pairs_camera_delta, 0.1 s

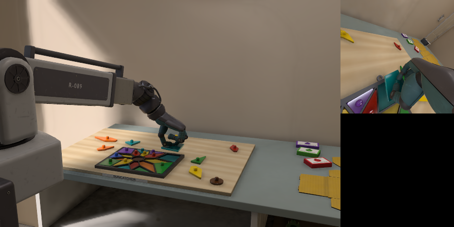R 13 119 1315, 1 97 24, 99 -5 16, 0, tips 18 35 104, 19 58 103, 7 33 76, -8 29 69, -17 31 62. Base. Camera 489, 0 -97 -24

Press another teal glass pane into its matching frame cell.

position x=-11 y=+7 z=-7 rotation rx=-0.3 ry=+1.1 rz=+0.5 grip=+1 thumb thumb_x=+0 thumb_y=+1 thumb_z=-1 index index_x=+0 index_y=-3 index_z=-1 middle middle_x=+0 middle_y=+0 middle_z=+0 ring ring_x=+0 ring_y=+0 ring_z=-1 little little_x=+0 little_y=+0 little_z=+2 | base forward=+0 left=+0 turn_left=+0.0
